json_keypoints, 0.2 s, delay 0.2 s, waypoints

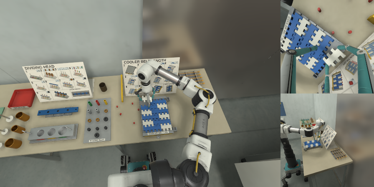R 518 -110 74, -16 -8 -98, 98 8 -17, 83, tips 0 -47 200, 42 24 199, -42 24 199. Base. Head -6 60. Camera 70 -13 994, 49 -5 -87, -10 -99 0
{"arm": {"points": [537.4, -100.8, 192.4, 467.3, -114.3, 83.1, 568.1, -106.6, 65.7], "thumb": [0.0, -46.7, 199.8], "index": [41.8, 23.9, 199.4], "middle": [-42.1, 23.5, 199.4]}, "base": [0.0, 0.0, 0.000], "head": [-0.100, 1.050]}

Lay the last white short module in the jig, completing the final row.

{"arm": {"points": [543.0, -89.4, 185.4, 479.3, -104.8, 75.7, 564.8, -91.9, 59.5], "thumb": [0.0, -47.4, 199.1], "index": [27.8, 22.3, 198.2], "middle": [-27.6, 20.6, 198.3]}, "base": [0.0, -0.6, 0.000], "head": [-0.097, 1.050]}
